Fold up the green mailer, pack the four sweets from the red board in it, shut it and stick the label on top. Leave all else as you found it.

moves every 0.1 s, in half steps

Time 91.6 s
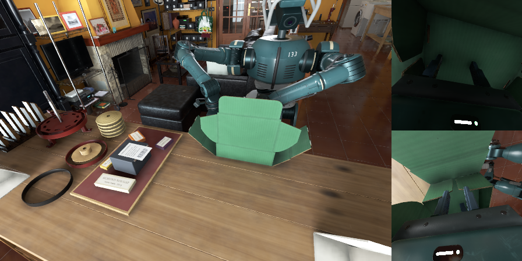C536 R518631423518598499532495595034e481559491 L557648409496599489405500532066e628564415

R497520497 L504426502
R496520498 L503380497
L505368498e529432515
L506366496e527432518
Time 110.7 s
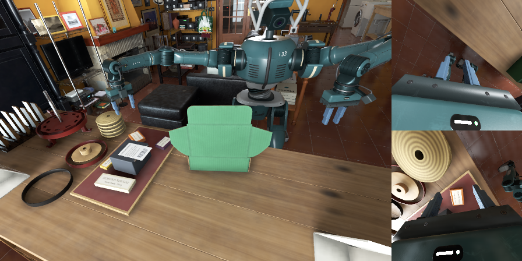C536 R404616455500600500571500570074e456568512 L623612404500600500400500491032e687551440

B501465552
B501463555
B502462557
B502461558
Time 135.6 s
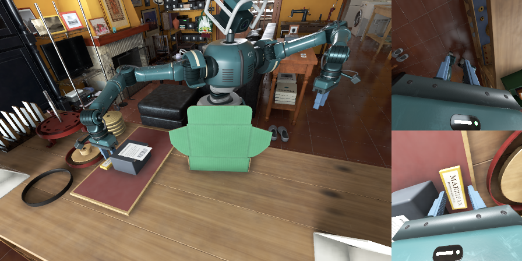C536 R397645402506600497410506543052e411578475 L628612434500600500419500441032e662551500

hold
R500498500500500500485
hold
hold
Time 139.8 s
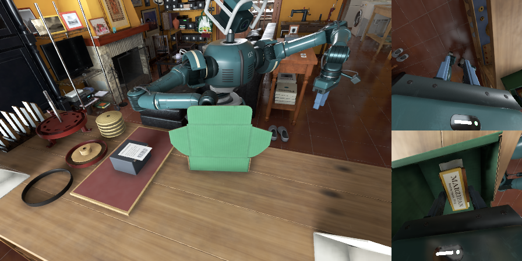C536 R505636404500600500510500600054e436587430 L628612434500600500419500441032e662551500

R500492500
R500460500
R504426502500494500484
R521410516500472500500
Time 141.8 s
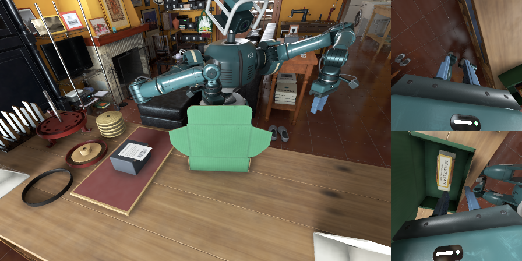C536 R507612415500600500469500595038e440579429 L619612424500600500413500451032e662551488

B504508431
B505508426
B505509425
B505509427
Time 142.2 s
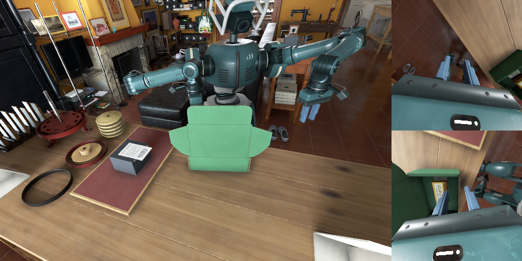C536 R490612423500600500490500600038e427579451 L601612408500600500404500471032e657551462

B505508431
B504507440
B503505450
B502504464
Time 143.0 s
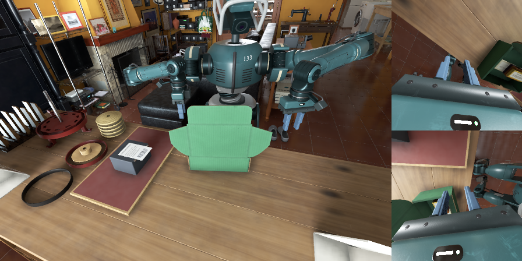C536 R477612433500600500509500600038e419579475 L583612397500600500401500489032e646551437

R500500500
hold
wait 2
R481492470499500482500 L487498479517474516524
R459484438497502462500 L474494456534448532500
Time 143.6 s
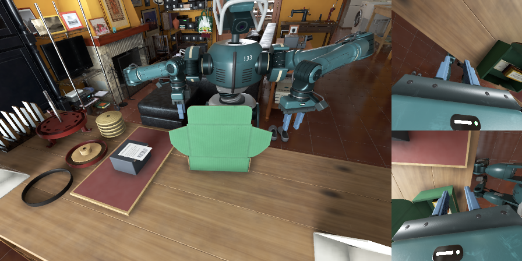C536 R476611431504600500509500600038e419580476 L582611395496600504402497483034e645552436

R445478417498504451500 L466494439541432540500
R444476414497502446500 L464490438543430541500
R446474413495502446500 L465488436544430543500
R448474410495502447500 L464488432544430543500e484538478
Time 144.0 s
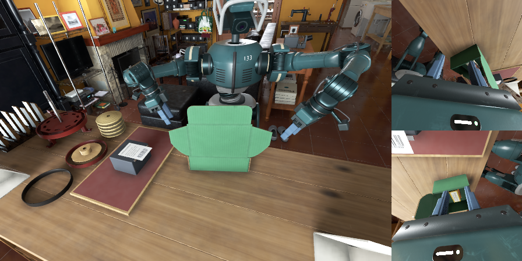C536 R464606414541591497510498599038e417583480 L575609383460588524426484435056e641560430

R460476402496502448500 L463488429544430543500e486538481
R477480398496502450500 L464486427542430543500
R502490405496502459500 L469484427542430543500
R524498421497502472500 L473486432539438537500
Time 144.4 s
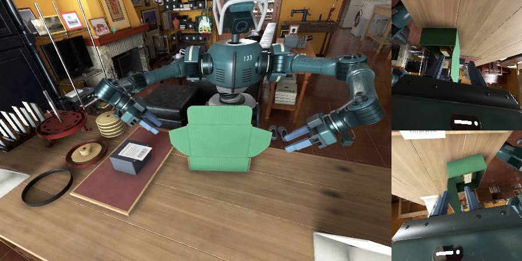C536 R458602394570571494511498599038e424586468 L567607368424563518472494404056e639569426

R523500453497502486500 L484490458524460524500
R512500483 L493496486
R503500499500500500500
R502500501
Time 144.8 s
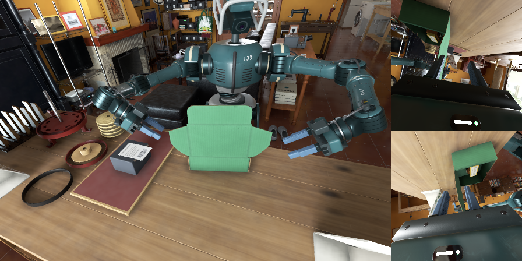C536 R461602388574567493511498599038e427586463 L565605363416553510489503401056e639572426

hold
hold
hold
hold
R539500495
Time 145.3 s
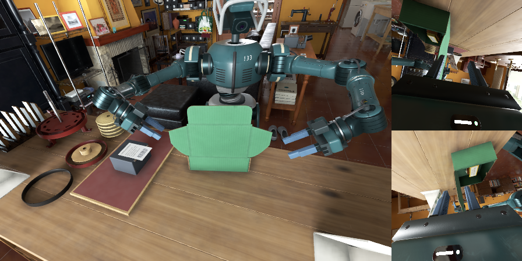C536 R461603388574567493511498599038e427586463 L565605362416553510489502401056e639572426

R578500492497500501500
R602500490497498501500
R602500492498498499500
R602502492498498499500e518500479
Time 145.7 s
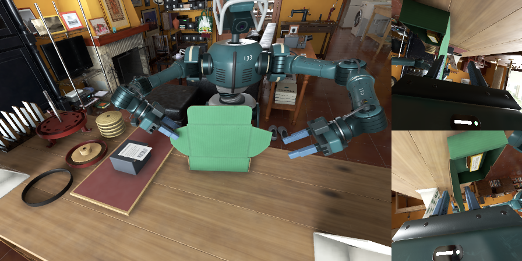C536 R479603386574567493510499599038e430588460 L565605362416553510489502401056e639572426

R591500492496500500462e518498479 L496500500
R557498494 L472500503
R520500498 L447500507497498501500
R500502500501500498500 L433502512496498500500
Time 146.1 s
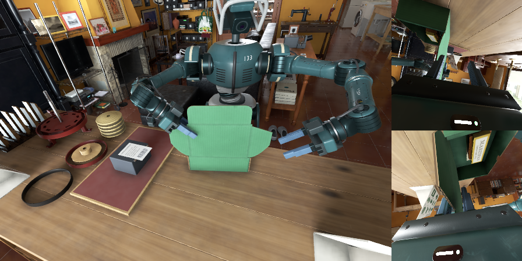C536 R492603384574567492510501599018e433588458 L560606363416553510489502401056e638572425

L438500517e487490494
L460500537e509484508
L480500557
L485500565
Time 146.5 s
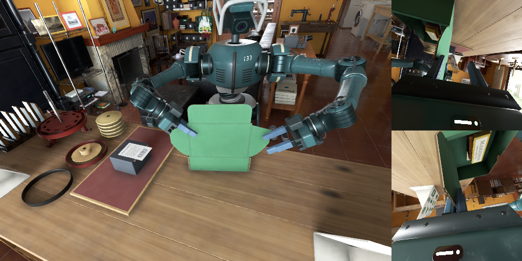C536 R492603384574567492510501600003e433588457 L551606370416553508490500400056e640569427

L476500564500500500497
L457500553
L445500541500500500490
L440500522
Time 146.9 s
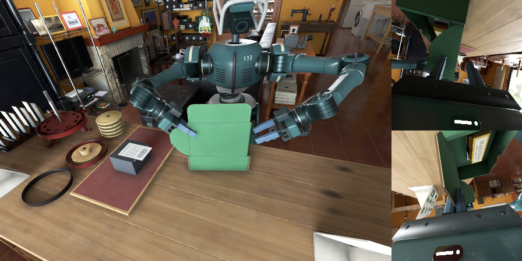C536 R491603385574567493509500600003e433588457 L543606381416553508490500400044e643568429

L442500507500500500485
L453500497
L466500492500500500481e471494485
L478500490e477496488
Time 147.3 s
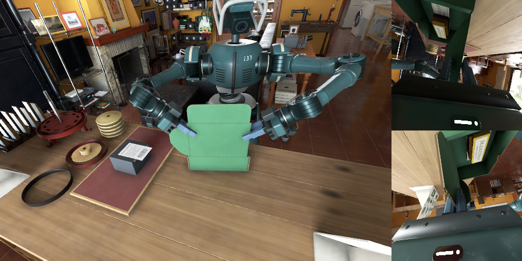C536 R491603384574567493510500600003e433588457 L534606382416553509490500401020e637567426

L485500489e482500490
L491500492e491498496
hold
hold
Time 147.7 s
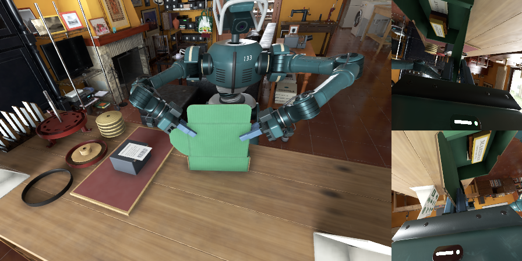C536 R491603384574567492510500599003e433588458 L532606381416553508490500401016e635566425

L499500497499500502484
hold
hold
hold
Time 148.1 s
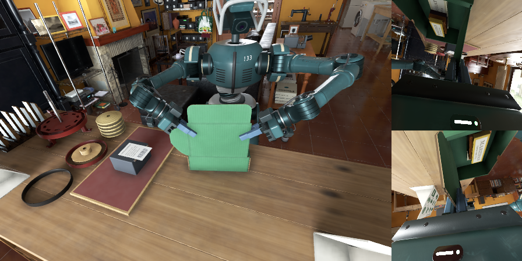C536 R491603384574567492510501599003e433588458 L532606380416553508490499401007e635566424

hold
hold
hold
L499500497
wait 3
R502500501500500500528
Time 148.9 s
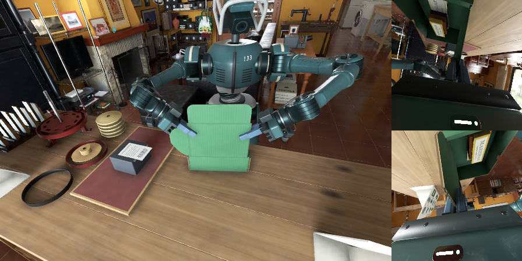C536 R491603384574567492510501599004e433588458 L532606380416553509489499401007e634567424

hold
hold
hold
hold
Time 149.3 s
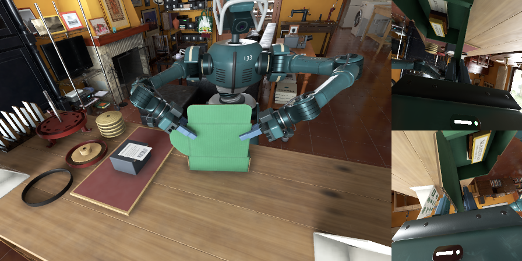C536 R492603384574567492510501599031e433588458 L532606380416553509489499401007e634567424

hold
R482498501
R452494505
R428490505
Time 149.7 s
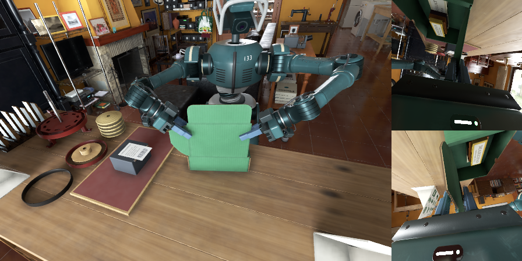C536 R485602385574567492510501599031e431588459 L532606380416553509489499401007e634567424

R421490507
R437492518
R465492539 L500500500
R494496554496500500500 L501500503496498500500
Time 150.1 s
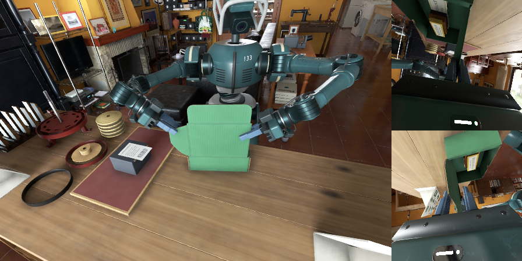C536 R475600391574567492510501599031e427587464 L532606380415553509489499401007e634567424

R511500559491500500500 L501500507491498500500
R524504559488498501500 L502502510487496501500
R538508554486498503500 L503502508484494502500
R546512544480498502500 L504504511481494503500
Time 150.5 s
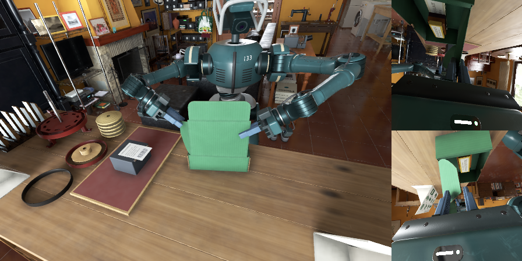C536 R480602402573567485511511599031e419590476 L532606383415553505488489401007e637566426

R549516537475498502500 L504506517475494502500
R541524536469498502500 L503508523468494503500
R525532537460498502500 L502514531459496504500
R510540537454498501500 L502518536455498504500
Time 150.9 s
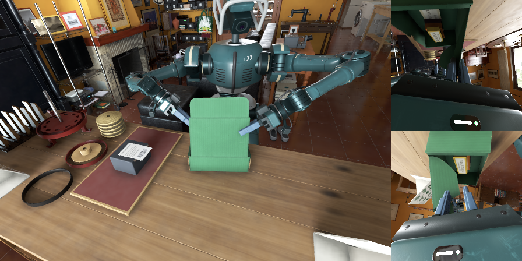C536 R487607409571563469509536593031e415592488 L533607388414550489491464407007e643565430

R504544535451500502500 L503522538452500505500
R502544529453500503500 L502526536452500505500
R501544527455500504500 L503528534455500504500
R484520521465502504470 L502526529463500504500
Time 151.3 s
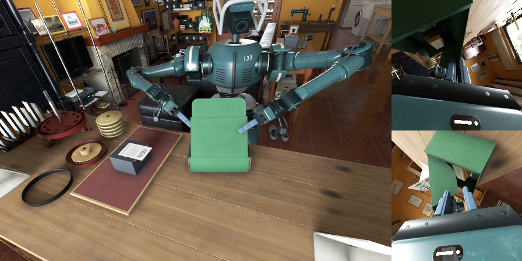C536 R487616416569551450507565576031e411591506 L534611395412540473493434425007e646560434

R455476518486504507500 L502520520477502503500
R452430510510506507500 L501514513487502501500
R474402504536506507500 L501510507491500500500
R510394498551506507500e507508400 L502508505496500500500
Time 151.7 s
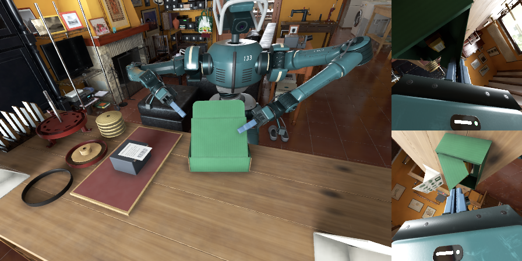C536 R480601418565560454508555583000e410586510 L534613398412536469493426433007e644555433

R538398493555508509500 L501506503497500501500
R572426495542506508500 L501506503
R606466496
R625496498506500501500
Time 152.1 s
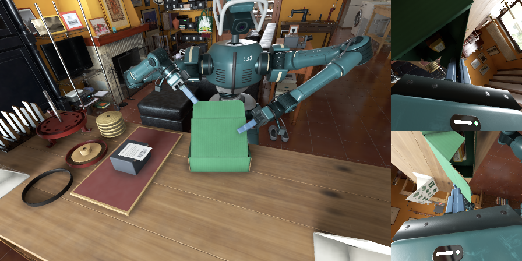C536 R497589417561572467509534593000e416585483 L534614398412535469494425434007e643554433

R632504499
R628504497
R623504497
R592502499
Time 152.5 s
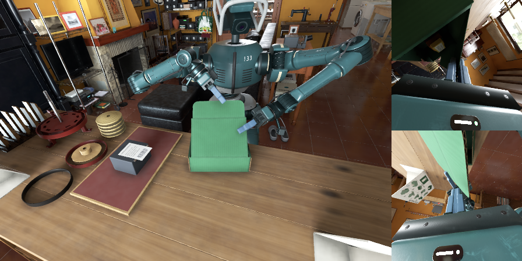C536 R520590416561572468509534594000e427584463 L534614398412535469494425434007e643554433

R546500500
hold
hold
hold
hold
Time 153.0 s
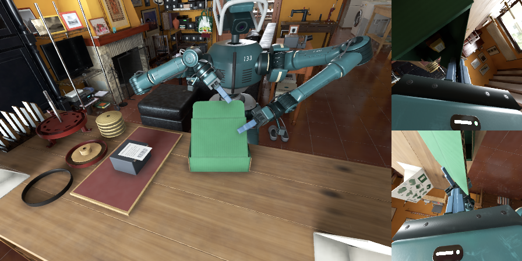C536 R526590416561572468509534594000e431583459 L534614398412535469494425434007e643555433

R500520515500496500500
R500542530500492500500 L501504503500500500500
R500556535 L501506503498500499500e505512498
R500560530 L501506503497500501500e505512498
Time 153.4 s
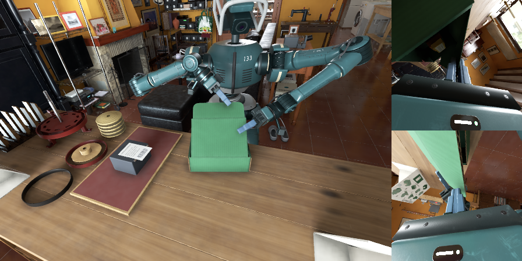C536 R526596420563572469506535594000e428587462 L534614399412535468493424435007e643555433

R500568520 L502504501497500501500e507514499
R499572508 L502504501495500502500
R498572490 L501504503492500503500
R496568479 L500508504489500504500e502512496
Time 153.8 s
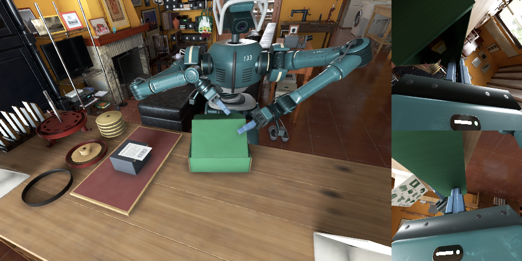C536 R527610423563572470506534594000e426594466 L534616399412533466493420440007e643556433

R497564468 L500512509483500504500e502524495
R497558466 L500520515475500502500e506538492
R499552478 L499528517466502503500e507560488
R499542493 L500532520463502504500e507570488
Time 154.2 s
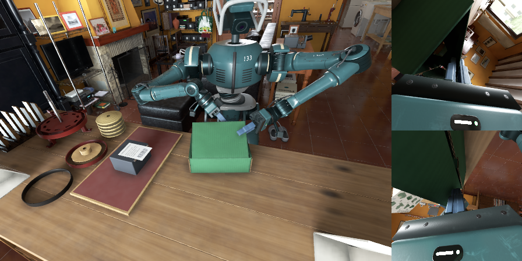C536 R526620418563572471506534594000e427600467 L534619400412526461495412453007e644563431

R498524499498502499500 L500524515475502502500e510550493
R500506496
hold
hold
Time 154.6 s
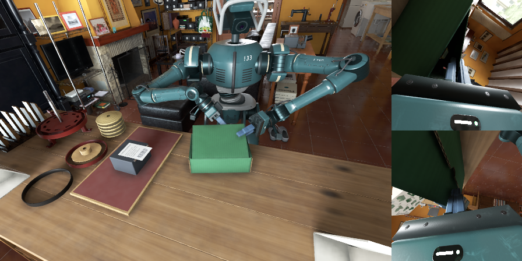C536 R526625419562572471506533594000e427601468 L534622402412519457496406467007e644569430

hold
R498474504498498499500
R493452510
R483438499496498500500
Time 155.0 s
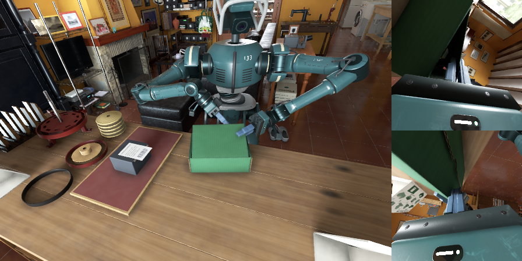C536 R525619420563572471505534594000e426599468 L534622402411519458496406467007e645569430

R474446484
R469466462
R468492449
R473512453
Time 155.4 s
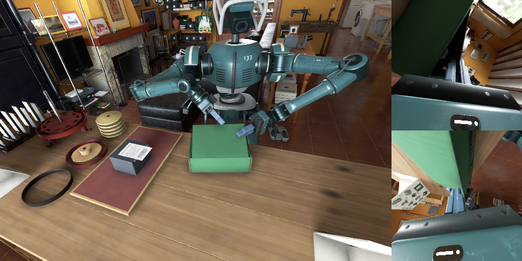C536 R519614412563572471504535594000e425596468 L534622402411519458496406467007e645569430

R480522467 L499504502502502501519
R490516483
hold
hold
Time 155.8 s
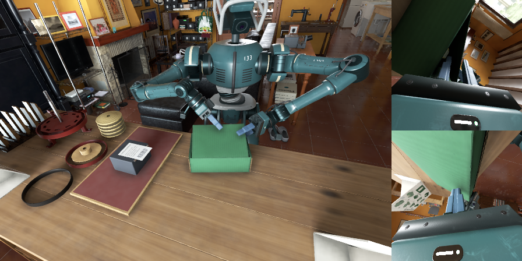C536 R517616409563572471504535594000e425597469 L534623403411519459496406466026e645570430

L503500499
L515504500e520514513
Re498492499 L532508501e546528529
L550506500e565542550
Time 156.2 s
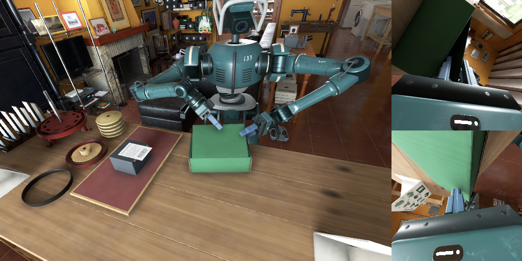C536 R517616409563572471504535594000e425597469 L539624403411519459496406466026e649573433

R499504502 L562500499e579550569
R499518506 L569494497e578550582
R501534512 L572492499
R501536512 L566488494
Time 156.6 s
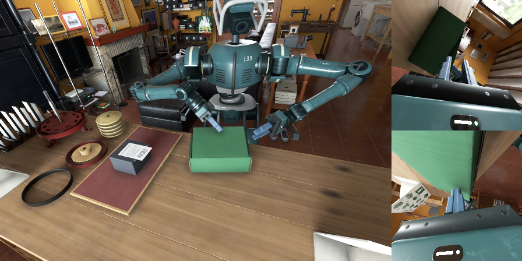C536 R517620410563572470504535594000e424598470 L551623402411519459496406466026e665582449

R500526509 L555480485
R499522506 L547478477
R500520504 L541474476
R500522504 L536460459
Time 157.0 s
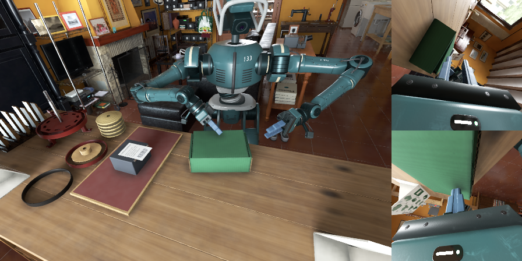C536 R517625411563572470505535594000e424600472 L563617397411519459496406466026e670579458

R499528506 L531444435e490448489
R500524504 L523436423e483444479
L520438426
R500486500 L514456449
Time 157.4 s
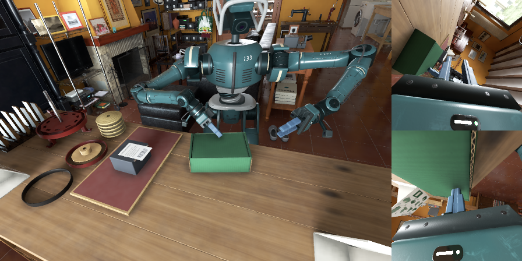C536 R517628412563572471504535594000e424601473 L568605382411519459496406466026e667568455

R497462501 L507480479
R480440500
R456434500 L500500500
R439432500
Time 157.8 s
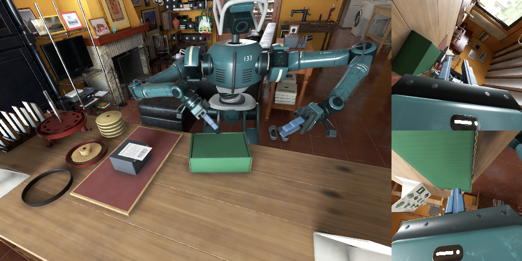C536 R513618412563572470504535594000e422597474 L569603381411519459496406466026e666565454

R436438501
R454456501
hold
R496498500
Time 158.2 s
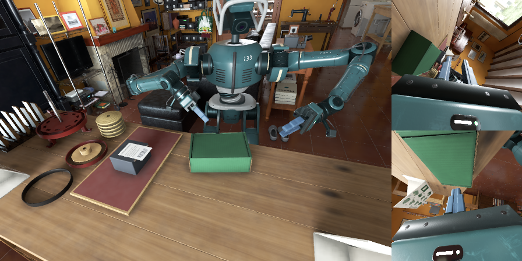C536 R503609413563572471504535594000e418592479 L568603381411519459496406466026e666565454

hold
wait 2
B500500496
B500499487
B500498475
